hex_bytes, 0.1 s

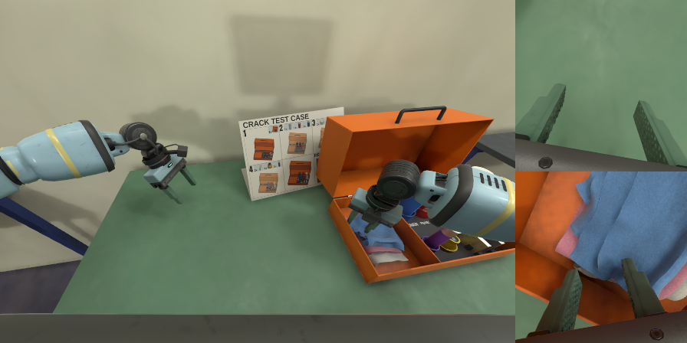R 317 492 272, -1 100 2, 81 2 -59, 42. L -234 435 359, 35 93 -10, -26 -1 -97, 70. Base. Head 0 44. Camera 551, 0 70 72, 100 0 0

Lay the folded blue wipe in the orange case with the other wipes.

7F78078308008008009EE8008008008008008005E3800800800800800
